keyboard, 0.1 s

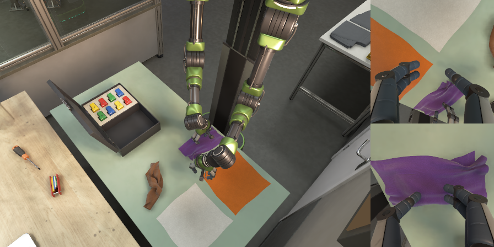R 126 1186 694, 0 100 0, -78 0 -62, 44, tips 0 -31 145, 12 31 147, -12 31 146. L 115 1117 455, 0 100 0, -95 0 30, 50, tips 0 34 146, 12 -33 147, -12 -33 147. Base. Camera 2084, 2 83 55, 100 -3 0

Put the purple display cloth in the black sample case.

R> f8 s3
